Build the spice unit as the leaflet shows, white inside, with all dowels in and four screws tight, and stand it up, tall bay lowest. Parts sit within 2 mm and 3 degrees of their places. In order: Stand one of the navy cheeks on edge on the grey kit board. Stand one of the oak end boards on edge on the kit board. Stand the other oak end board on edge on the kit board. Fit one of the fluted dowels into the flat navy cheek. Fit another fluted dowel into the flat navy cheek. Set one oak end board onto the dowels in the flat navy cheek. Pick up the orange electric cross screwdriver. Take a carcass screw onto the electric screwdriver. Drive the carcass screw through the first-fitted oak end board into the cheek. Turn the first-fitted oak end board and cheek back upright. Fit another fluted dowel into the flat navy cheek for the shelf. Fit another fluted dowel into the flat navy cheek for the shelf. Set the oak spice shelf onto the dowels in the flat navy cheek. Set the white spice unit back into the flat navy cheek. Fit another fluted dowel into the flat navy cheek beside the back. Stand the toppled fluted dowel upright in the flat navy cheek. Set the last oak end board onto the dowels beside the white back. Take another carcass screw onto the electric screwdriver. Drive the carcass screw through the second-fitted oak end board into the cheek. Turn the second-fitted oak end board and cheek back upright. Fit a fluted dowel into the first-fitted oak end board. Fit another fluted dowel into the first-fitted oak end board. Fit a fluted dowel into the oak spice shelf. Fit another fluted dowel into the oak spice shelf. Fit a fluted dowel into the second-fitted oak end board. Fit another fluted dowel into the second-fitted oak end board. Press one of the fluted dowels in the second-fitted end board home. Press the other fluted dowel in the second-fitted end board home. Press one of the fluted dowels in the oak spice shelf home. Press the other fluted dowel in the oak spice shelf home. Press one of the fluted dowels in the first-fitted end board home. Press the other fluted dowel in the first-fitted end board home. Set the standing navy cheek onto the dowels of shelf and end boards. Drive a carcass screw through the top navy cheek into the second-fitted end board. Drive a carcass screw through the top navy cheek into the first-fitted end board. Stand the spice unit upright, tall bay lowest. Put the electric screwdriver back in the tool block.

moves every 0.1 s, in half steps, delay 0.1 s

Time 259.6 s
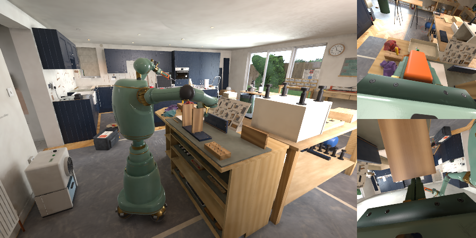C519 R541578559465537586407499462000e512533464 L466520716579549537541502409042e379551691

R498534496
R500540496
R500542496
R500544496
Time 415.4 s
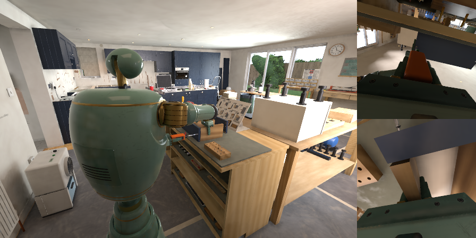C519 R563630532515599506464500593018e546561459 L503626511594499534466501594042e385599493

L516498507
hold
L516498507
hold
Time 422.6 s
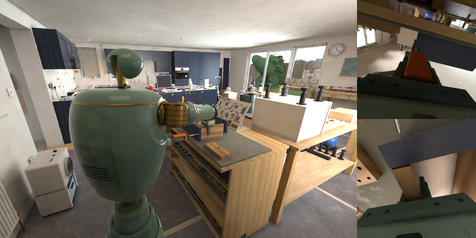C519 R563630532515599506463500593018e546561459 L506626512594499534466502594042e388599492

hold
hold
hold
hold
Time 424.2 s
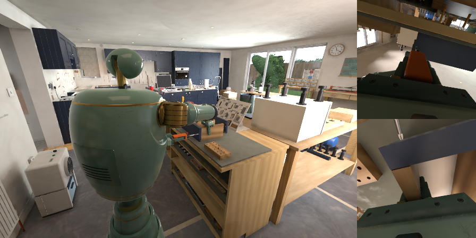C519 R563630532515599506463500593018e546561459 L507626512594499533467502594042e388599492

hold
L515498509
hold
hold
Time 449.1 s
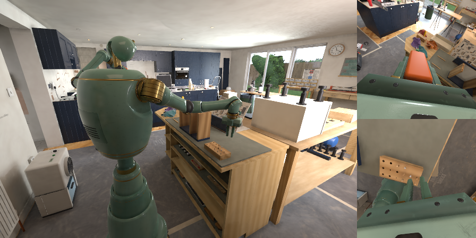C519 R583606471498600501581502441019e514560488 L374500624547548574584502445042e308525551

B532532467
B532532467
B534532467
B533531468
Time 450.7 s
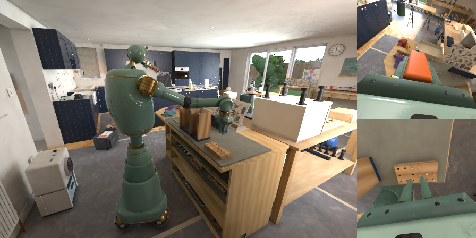C519 R573606482498600502552502415019e516560524 L437500703572548551557502418042e348525661

B523522477
B520520479
B519519481
B517517483
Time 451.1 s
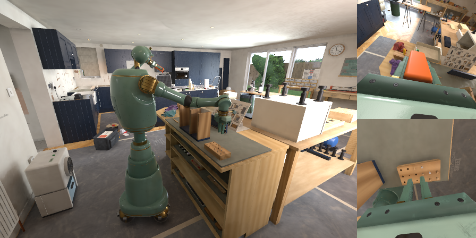C519 R572606485499600502546502411019e518560531 L452500714575548545551502414042e360525678

B515516484
B514514486
B512512488
B510510490
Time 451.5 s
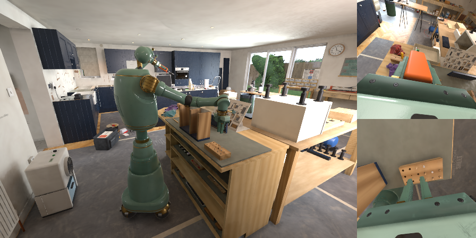C519 R571606487499600502542502409019e519560535 L461500721577548542547502412042e369525690

B508508491
B507507493
B505505496
B502502498
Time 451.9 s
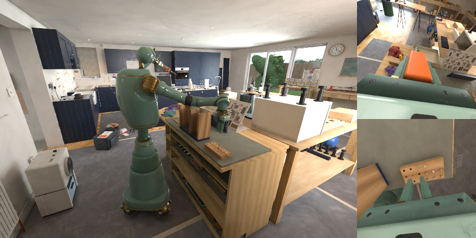C519 R571606488499600502539502408019e520560538 L468500726578548540544502410042e374525697

hold
hold
hold
hold
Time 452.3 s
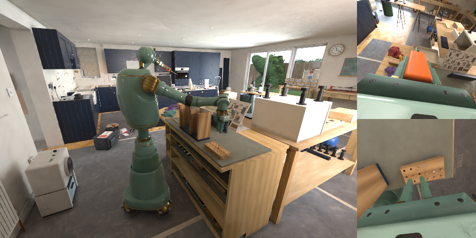C519 R571606488499600502539502408019e521560538 L469500726578548539544502410042e375525698

R502518496
R505536488498498500500 L498500498
R507558480
R512570479498498498500
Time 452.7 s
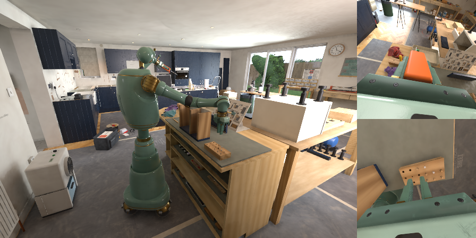C519 R571609487499600502539502408019e520562536 L469500726578548539544502410042e375525698

R511562483498498498500
R507546488498498498500
R502524494
R500510498
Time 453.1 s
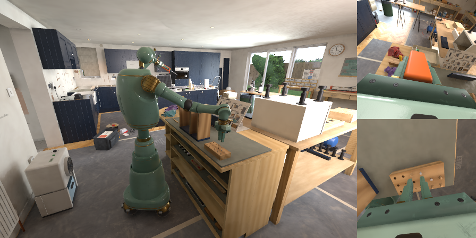C519 R573622483499600500541500409019e518568530 L469500726578548539544502410042e375525698

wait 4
R500504500
hold
hold
hold
R498510504
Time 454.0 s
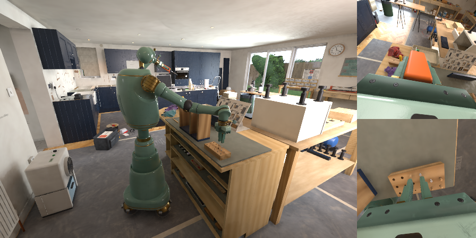C519 R574623483500600500541500409019e518569529 L469500726578548539544502410042e375525698

R495518508
R493528514
R493534518
R493536514
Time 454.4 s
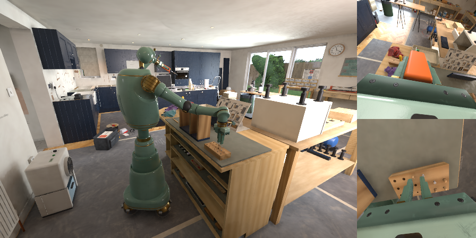C519 R573627485500600500541500409019e516570530 L469500726578548539544502410042e375525698

R491546511
R504502500500500500500 L504502500
hold
L502500500
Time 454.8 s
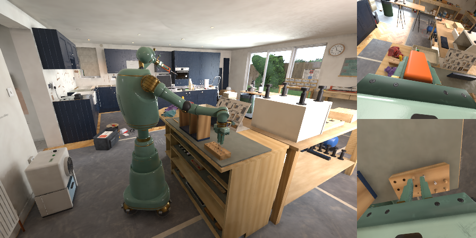C519 R573626485501600499541499409019e516571531 L469500726578548539544502410042e375525698

hold
R500506502
hold
R502504500
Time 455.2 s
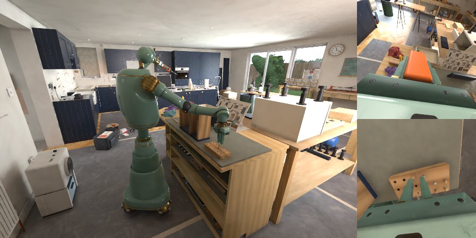C519 R573626485501600499541499409019e516571531 L469500726578548539544502410042e375525698

R504500494500500498500e497506492
R507492488500502494500e493514485
R509488483501502490500e489520481
R513484483501498488500e486522475
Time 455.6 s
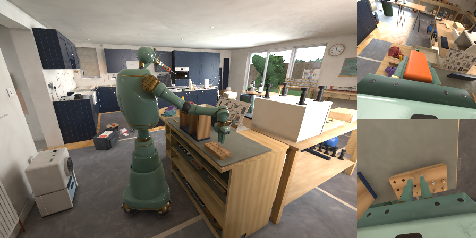C519 R574625484504600499540498408019e515572529 L469500726578548539544502410042e375525698

R515476485501496486500e484526469
R515468491501492484500e481530461
R525458492501490482500e481528451
R539444489500494478500e487518435
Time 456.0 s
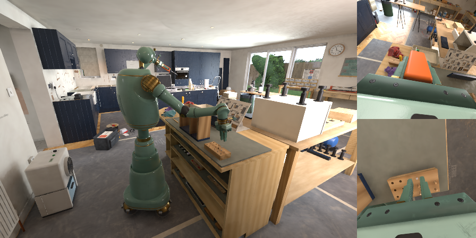C519 R578618481515599500543493410019e512578523 L469500726578548539544502410042e375525698

R547434493500496478500e490510421
R542434505501494480500e490504413
R531446518501492486500e489498407
R518460525502494494500e489486403
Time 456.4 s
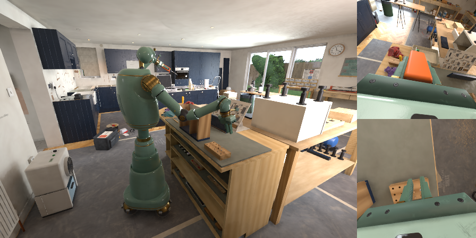C519 R587603481529596499546486412019e509580507 L469500726578548539544502410042e375525698

R500478526506498504500e489476401
R482498523505500512500e489470407
R465516518505502520500e486466417
R453530511504506524500e487464427
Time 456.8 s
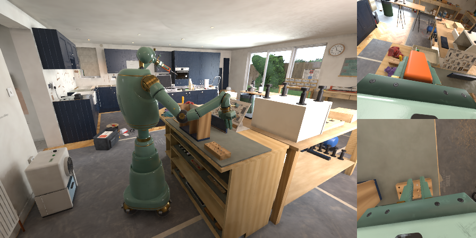C519 R586599487524597501548489413019e507576487 L469500726578548539544502410042e375525698

R448534502502508526500e486466439
R448532496500508526500e489470451
R454528493500508522500e493474463
R466522494499508516500e494482473
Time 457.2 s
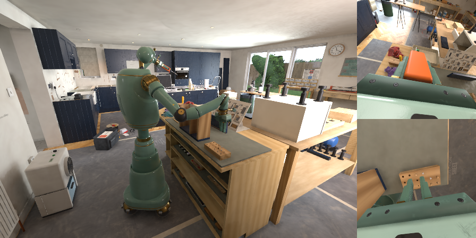C519 R575606488506600500544497410019e504569474 L469500726578548539544502410042e375525698

R480512495499504510500
hold
hold
hold
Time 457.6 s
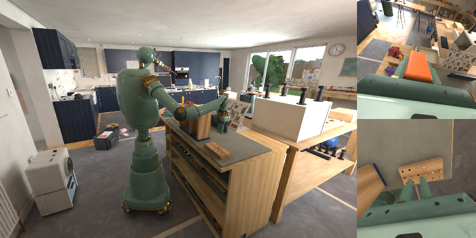C519 R572607487500600499542500409019e503566470 L469500726578548539544502410042e375525698

hold
hold
hold
R500504498
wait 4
R502502506e502494498
R505502516502496500500e506486496
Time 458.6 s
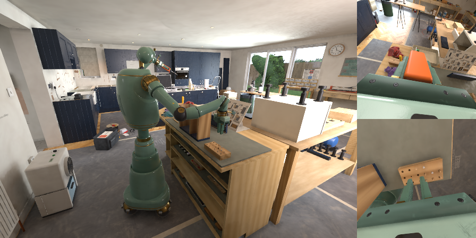C519 R572607487500600500542500409019e504566470 L469500726578548539544502410042e375525698

R506504525502494498500e510480495
R508508529502494498500e513474493
R508510531502492500500e517468493
R506514527e517464491
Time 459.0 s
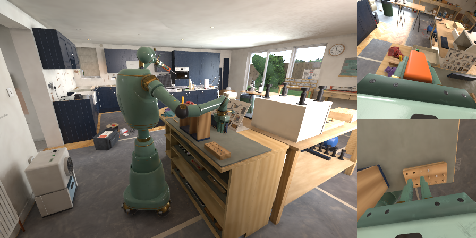C519 R574608493500600500545500411019e506562469 L469500726578548539544502410042e375525698

R503518518500496500500e513460487
R498522504e507458482
R495526492502502500500e505458480
R493528481502504500500e501460480
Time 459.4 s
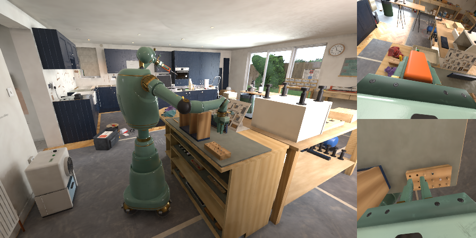C519 R574612496500600500548500412019e509554467 L469500726578548539544502410042e375525698

R494528473500506500500e499464482
R492524469500506500500e497470484
R492522469500506500500e495476486
R492518473500506500500e497482490
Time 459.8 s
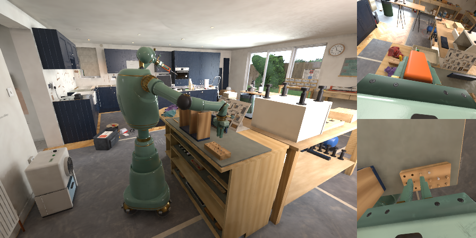C519 R573617490499600500544500410019e509546463 L469500726578548539544502410042e375525698

R495512482500504500500e495486492
R499506492e500496498
hold
hold
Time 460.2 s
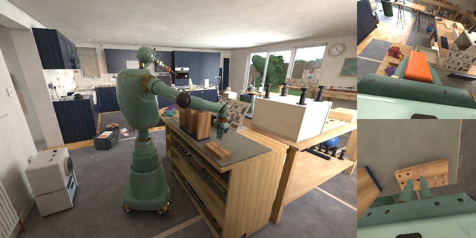C519 R572619487499600500542500409019e508544461 L469500726578548539544502410042e375525698

R498504500
R498512500
R500522500
R502538500498502498500
R502548500
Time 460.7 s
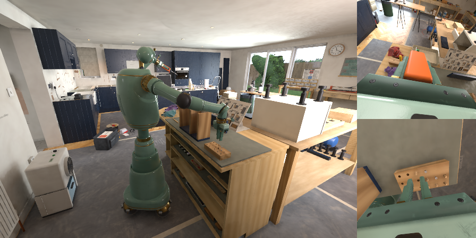C519 R572620487499600500542500409019e508544462 L469500726578548539544502410042e375525698

R502550502
R502544500
R500532500
R498520500
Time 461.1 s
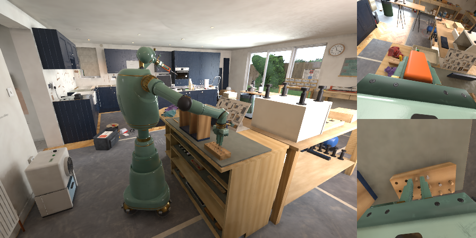C519 R573630487500600499541499409019e509549465 L469500726578548539544502410042e375525698

R498512500
R500506500500500500481
hold
hold
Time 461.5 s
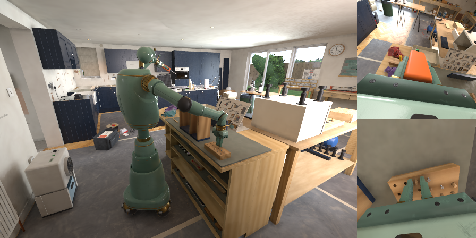C519 R572633487500600499541499409010e510550466 L469500726578548539544502410042e375525698

hold
hold
R500494498
R500482500
R498460502
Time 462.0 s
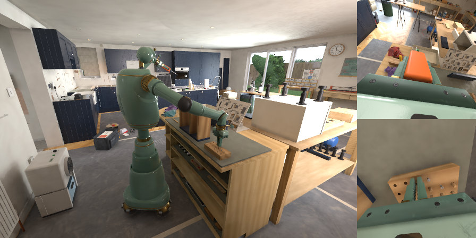C519 R572632487500600499541499409006e510550466 L469500726578548539544502410042e375525698

R498440504
R495414510
R491398519
R488386527
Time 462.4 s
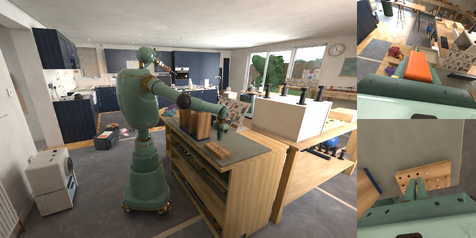C519 R572618489501600499541499409006e508544462 L469500726578548539544502410042e375525698

R487384535
R483388547
R478396559
R473408570
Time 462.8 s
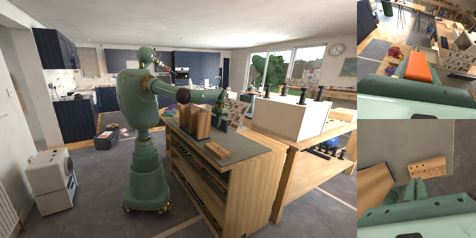C519 R569593497501600500541499409006e508536459 L469500726578548539544502410042e375525698

R468418582
R461440593
R455462603500500500500
R450482613
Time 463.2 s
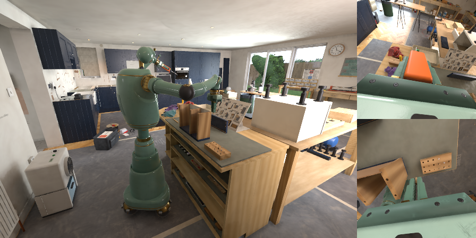C519 R564576511501600500540499409006e513532464 L469500726578548539544502410042e375525698

R448496617
R447502621
R447504619
R447504619
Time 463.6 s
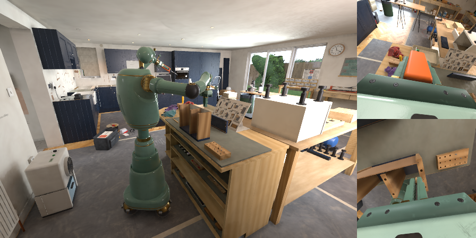C519 R552572540501600499540499409006e522532476 L469500726578548539544502410042e375525698

R445502618
R446502616
R448502617e525496604
R447502619e518496616
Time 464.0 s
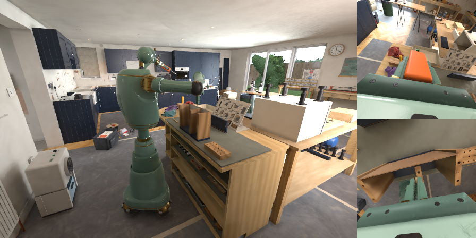C519 R541572565500600499540499409006e530530496 L469500726578548539544502410042e375525698

R450502615e508496613
R450504609e498498608
R455506603e493496602
R464514584e488506585
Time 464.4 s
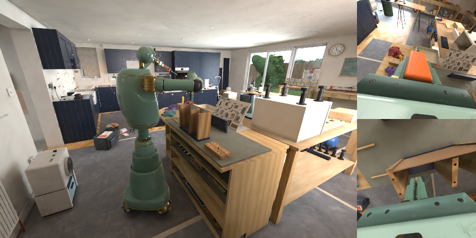C519 R530572591500600499540499409006e532529520 L469500726578548539544502410042e375525698

R474518562
R485518535
R493516514
R498512504
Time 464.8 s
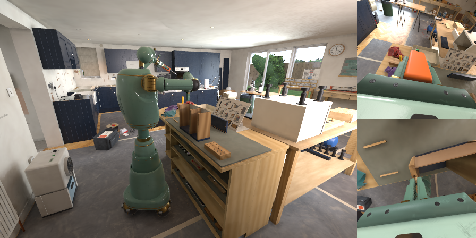C519 R524575605500600499540499409006e530530534 L469500726578548539544502410042e375525698

hold
hold
hold
hold
R498504498
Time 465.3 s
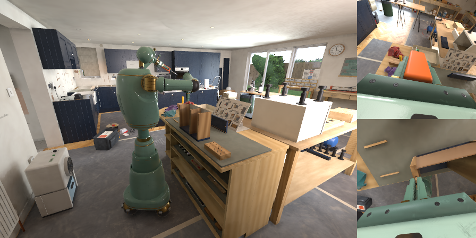C519 R524576606500600500541500409006e529531535 L469500726578548539544502410042e375525698

R496508498
R494510498
R494510500
R498510500
